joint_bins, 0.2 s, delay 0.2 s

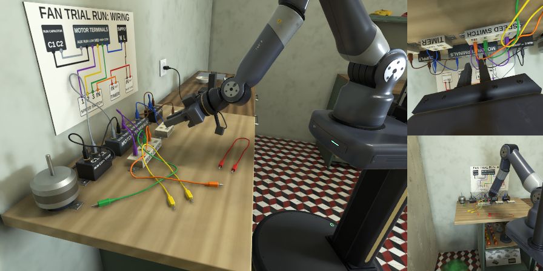R joints -7 56 93 -132 33 144, 667 -13 106, 79 -31 -52, 28 95 -13, 19. Torso joints 542. Base. Camera 649 649 388, -12 -89 -44, -99 10 6

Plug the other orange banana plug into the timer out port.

106 137 110 188 160 76 44 128 128 128 128
